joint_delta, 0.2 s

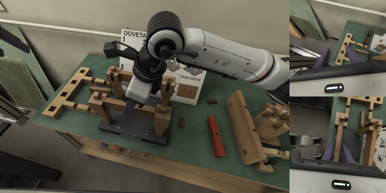R joints 77 16 -72 110 -102 88 12, 383 62 196, 7 33 -94, 98 -21 0, 35. L joints 138 78 -123 112 -103 77 50, 512 444 311, 55 17 -82, 30 -95 0, 66. Torso joints 371. Base. Head 2 52. Camera 145 2 553, 62 2 -79, 3 -100 0

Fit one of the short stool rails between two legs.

R528494523493532522503500 L478484501497512467475482 B500500500
